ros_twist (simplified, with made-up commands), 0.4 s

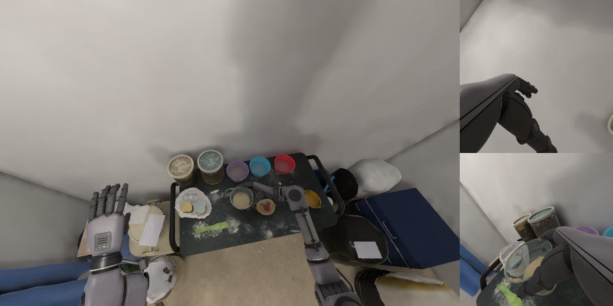R 405 -109 144, -31 83 -47, 94 35 0, 87, tips 20 4 127, 26 109 121, 5 103 126, -15 96 122, -38 93 107. L 405 291 365, 86 16 -49, -51 20 -84, 96, tips 15 12 123, 26 -105 124, 5 -106 125, -16 -106 122, -40 -102 103. Base. Head -10 58. Camera 228 -12 852, 52 -9 -85, -17 -99 0

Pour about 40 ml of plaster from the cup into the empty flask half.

right_twist: {linear: {x: -0.002, y: -0.003, z: 0.003}, angular: {x: 0.00, y: 0.00, z: 0.00}}
right_gripper: {position: 0.072}
right_thumb: {thumb_x: 0.000, thumb_y: 0.000, thumb_z: 0.000}
right_index: {index_x: 0.000, index_y: 0.000, index_z: 0.000}
right_middle: {middle_x: 0.000, middle_y: 0.000, middle_z: 0.000}
right_ring: {ring_x: 0.000, ring_y: 0.000, ring_z: 0.000}
right_little: {little_x: 0.000, little_y: 0.000, little_z: 0.000}
left_twist: {linear: {x: 0.000, y: 0.000, z: 0.000}, angular: {x: 0.00, y: 0.00, z: 0.00}}
left_gripper: {position: 0.096}
left_thumb: {thumb_x: 0.000, thumb_y: 0.000, thumb_z: 0.000}
left_index: {index_x: 0.000, index_y: 0.000, index_z: 0.000}
left_middle: {middle_x: 0.000, middle_y: 0.000, middle_z: 0.000}
left_ring: {ring_x: 0.000, ring_y: 0.000, ring_z: 0.000}
left_little: {little_x: 0.000, little_y: 0.000, little_z: 0.000}
cmd_vel: {linear: {x: 0.000, y: 0.000}, angular: {z: 0.000}}
head: {pan: 0.00, tilt: 0.00}
